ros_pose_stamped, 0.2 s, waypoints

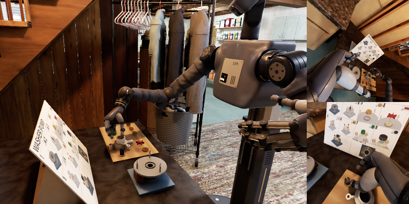R 600 -112 870, -16 53 -83, 96 28 0, 21, tips 15 21 124, 16 71 125, 6 43 75, -10 40 66, -22 39 59. L 353 407 1144, 22 -97 -11, -88 -25 41, 96, tips 15 12 123, 21 -106 124, 4 -106 125, -13 -107 122, -28 -104 102. Base. Camera 696 717 1281, -29 -91 -29, -95 30 3
right_pose: {position: {x: 0.5997, y: -0.1118, z: 0.8698}, orientation: {x: -0.574, y: -0.767, z: -0.172, w: 0.231}}
right_gripper: {position: 0.0211}
right_thumb: {thumb_x: 0.0149, thumb_y: 0.0213, thumb_z: 0.1243}
right_index: {index_x: 0.0155, index_y: 0.0715, index_z: 0.1252}
right_middle: {middle_x: 0.0062, middle_y: 0.0434, middle_z: 0.0745}
right_ring: {ring_x: -0.0096, ring_y: 0.0403, ring_z: 0.0664}
right_little: {little_x: -0.0217, little_y: 0.0392, little_z: 0.0594}
left_pose: {position: {x: 0.3526, y: 0.4070, z: 1.1440}, orientation: {x: 0.670, y: -0.329, z: 0.421, w: 0.516}}
left_gripper: {position: 0.0960}
left_thumb: {thumb_x: 0.0151, thumb_y: 0.0120, thumb_z: 0.1231}
left_index: {index_x: 0.0211, index_y: -0.1057, index_z: 0.1242}
left_middle: {middle_x: 0.0040, middle_y: -0.1062, middle_z: 0.1253}
left_ring: {ring_x: -0.0125, ring_y: -0.1069, ring_z: 0.1215}
left_little: {little_x: -0.0281, little_y: -0.1044, little_z: 0.1022}
base: {forward: 0.0000, left: 0.0000, turn_left: 0.000}

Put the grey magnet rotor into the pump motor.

right_pose: {position: {x: 0.5989, y: -0.1090, z: 0.8626}, orientation: {x: -0.561, y: -0.778, z: -0.166, w: 0.231}}
right_gripper: {position: 0.0205}
right_thumb: {thumb_x: 0.0150, thumb_y: 0.0218, thumb_z: 0.1240}
right_index: {index_x: 0.0154, index_y: 0.0716, index_z: 0.1252}
right_middle: {middle_x: 0.0062, middle_y: 0.0433, middle_z: 0.0746}
right_ring: {ring_x: -0.0096, ring_y: 0.0404, ring_z: 0.0665}
right_little: {little_x: -0.0215, little_y: 0.0392, little_z: 0.0594}
left_pose: {position: {x: 0.3524, y: 0.4072, z: 1.1434}, orientation: {x: 0.669, y: -0.330, z: 0.421, w: 0.516}}
left_thumb: {thumb_x: 0.0150, thumb_y: 0.0120, thumb_z: 0.1231}
base: {forward: -0.0002, left: 0.0000, turn_left: 0.000}
